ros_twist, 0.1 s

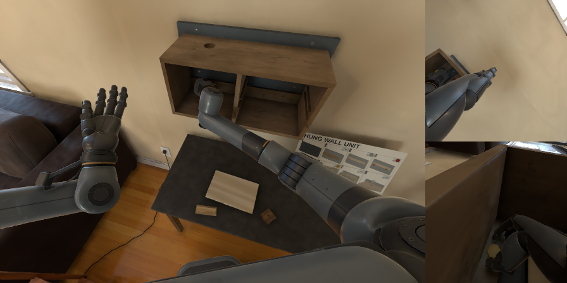R 786 -105 402, 69 -58 -44, 66 75 5, 24, tips 17 18 123, 26 74 125, 6 44 75, -13 40 67. L 476 203 652, 44 -3 90, -90 6 44, 28, tips 58 -103 74, 33 -143 97, 6 -153 101, -22 -144 97. Base. Head -9 52. Camera 125 -11 870, 61 -9 -78, -15 -99 0

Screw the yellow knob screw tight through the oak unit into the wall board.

right_twist: {linear: {x: -0.004, y: -0.003, z: -0.001}, angular: {x: 0.04, y: -0.05, z: 0.09}}
right_gripper: {position: 0.024}
right_thumb: {thumb_x: 0.000, thumb_y: 0.000, thumb_z: 0.000}
right_index: {index_x: 0.000, index_y: 0.000, index_z: 0.000}
right_middle: {middle_x: 0.000, middle_y: 0.000, middle_z: 0.000}
right_ring: {ring_x: 0.000, ring_y: 0.000, ring_z: 0.000}
left_twist: {linear: {x: 0.000, y: 0.000, z: 0.000}, angular: {x: 0.00, y: 0.00, z: 0.00}}
left_gripper: {position: 0.028}
left_thumb: {thumb_x: 0.000, thumb_y: 0.000, thumb_z: 0.000}
left_index: {index_x: 0.000, index_y: 0.000, index_z: 0.000}
left_middle: {middle_x: 0.000, middle_y: 0.000, middle_z: 0.000}
left_ring: {ring_x: 0.000, ring_y: 0.000, ring_z: 0.000}
cmd_vel: {linear: {x: 0.000, y: 0.000}, angular: {z: 0.00}}
head: {pan: 0.00, tilt: 0.00}
